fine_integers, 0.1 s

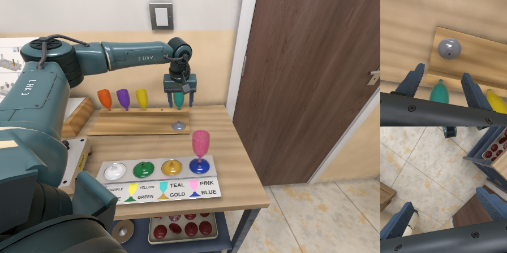R 378 -247 333, 0 0 -100, 0 100 0, 110. L 546 400 123, 17 14 -98, -60 80 1, 66. Base. Head 35 38. Camera 100 49 451, 65 45 -61, 57 -82 0
37751,-24705,33314,2,31411,5,11000,54632,39955,12321,-9233,27863,1134,6565,0,0,0,6025,6618

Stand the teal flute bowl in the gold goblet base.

37770,-24718,33283,2,31416,5,11000,57781,43566,12484,-9061,27540,1227,6565,0,-3,0,6017,6617
